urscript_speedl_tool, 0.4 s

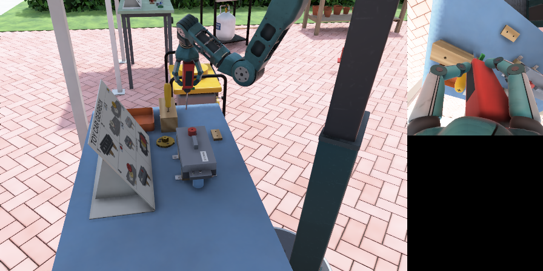R -58 520 1230, 0 100 -1, 12 -1 -99, 35, tips 0 -17 150, 26 15 152, -26 15 152. Base. Camera 727, 1 54 84, 100 -1 0

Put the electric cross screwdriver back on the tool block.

speedl(in_tool([-0.142, -0.162, -0.034, -0.01, 0.01, 0.04]), a=5)
rq_move(220)
set_thumb([0.000, 0.000, 0.000])
set_index([0.000, 0.000, 0.000])
set_middle([0.000, 0.000, 0.000])
set_base([0.000, 0.000, 0.000])
